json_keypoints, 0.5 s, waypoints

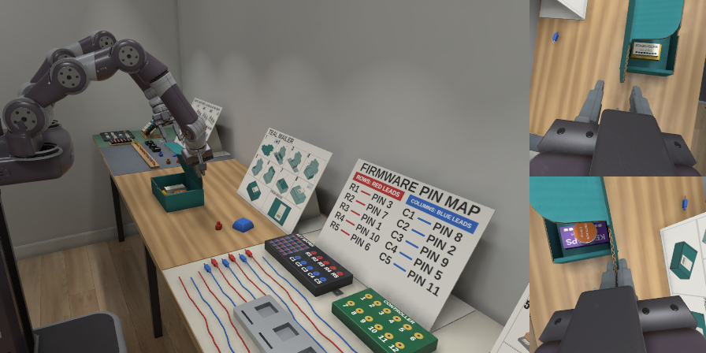R 547 -147 952, 21 50 -84, 97 0 25, 6. L 537 178 998, 20 -50 -84, -97 0 -23, 44. Base. Camera 167 -1397 1396, 43 84 -34, 89 -45 1
{"right": {"points": [521.1, -207.1, 1052.7, 534.1, -147.3, 948.6, 559.6, -147.2, 955.2]}, "left": {"points": [512.7, 238.2, 1099.2, 505.4, 178.3, 990.7, 567.6, 178.6, 1005.1]}, "base": [0.0, 0.0, 0.000]}

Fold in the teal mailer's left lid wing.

{"right": {"points": [521.3, -206.8, 1052.5, 537.7, -147.1, 949.2, 557.2, -147.0, 954.3]}, "left": {"points": [505.8, 220.5, 1066.9, 504.1, 160.0, 959.1, 561.6, 163.5, 972.5]}, "base": [0.0, 0.1, 0.000]}
